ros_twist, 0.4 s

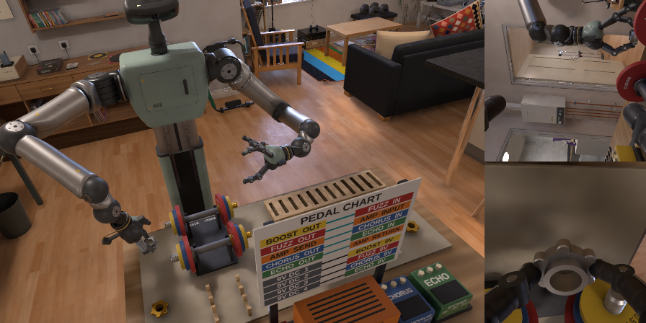R 481 -202 110, -17 30 -94, -98 -15 13, 40, tips 0 -29 144, 23 86 142, 0 28 146, -23 81 144. L 437 187 291, 19 -98 4, 2 -4 -100, 100, tips 0 60 145, 23 -102 129, 0 -58 146, -23 -102 129. Base. Camera 1323 -58 980, -78 20 -59, 31 95 -8

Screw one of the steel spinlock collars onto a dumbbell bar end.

right_twist: {linear: {x: -0.016, y: 0.006, z: 0.064}, angular: {x: 0.34, y: 0.45, z: -0.44}}
right_gripper: {position: 0.025}
right_thumb: {thumb_x: 0.000, thumb_y: 0.000, thumb_z: 0.000}
right_index: {index_x: 0.000, index_y: -0.015, index_z: 0.009}
right_middle: {middle_x: 0.000, middle_y: 0.000, middle_z: 0.000}
right_ring: {ring_x: 0.000, ring_y: -0.004, ring_z: 0.002}
left_twist: {linear: {x: 0.000, y: 0.000, z: 0.000}, angular: {x: 0.00, y: 0.00, z: 0.00}}
left_gripper: {position: 0.100}
left_thumb: {thumb_x: 0.000, thumb_y: 0.000, thumb_z: 0.000}
left_index: {index_x: 0.000, index_y: 0.000, index_z: 0.000}
left_middle: {middle_x: 0.000, middle_y: 0.000, middle_z: 0.000}
left_ring: {ring_x: 0.000, ring_y: 0.000, ring_z: 0.000}
cmd_vel: {linear: {x: 0.000, y: 0.000}, angular: {z: 0.000}}
